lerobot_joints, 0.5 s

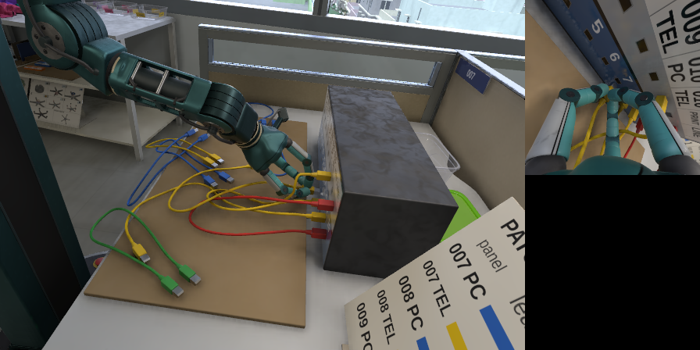R joints 8 5 75 43 -60 24, 555 4 58, 79 -5 -61, 24 -89 39, 4, tips 0 -15 152, 0 0 147, -13 7 151. Torso joints 762. Base. Camera 474 -535 442, -2 82 -57, 100 7 7
{"j1.pos": 8.5, "j2.pos": 4.6, "j3.pos": 74.7, "j4.pos": 42.9, "j5.pos": -60.2, "j6.pos": 23.8, "grip.pos": 3, "thumb_x.pos": 0.0, "thumb_y.pos": -15.4, "thumb_z.pos": 151.9, "index_x.pos": 0.4, "index_y.pos": 0.2, "index_z.pos": 147.4, "middle_x.pos": -13.0, "middle_y.pos": 7.5, "middle_z.pos": 151.4, "t1.pos": 762.3, "forward.pos": 0.0, "left.pos": 0.0, "turn_left.pos": 0.0}

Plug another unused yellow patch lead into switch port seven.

{"j1.pos": 8.6, "j2.pos": 4.9, "j3.pos": 72.2, "j4.pos": 45.6, "j5.pos": -56.6, "j6.pos": 18.7, "grip.pos": 0, "thumb_x.pos": 0.0, "thumb_y.pos": -7.2, "thumb_z.pos": 147.9, "index_x.pos": -1.5, "index_y.pos": -0.7, "index_z.pos": 146.4, "middle_x.pos": -3.7, "middle_y.pos": 2.3, "middle_z.pos": 146.3, "t1.pos": 762.3, "forward.pos": 0.1, "left.pos": 0.0, "turn_left.pos": 0.0}
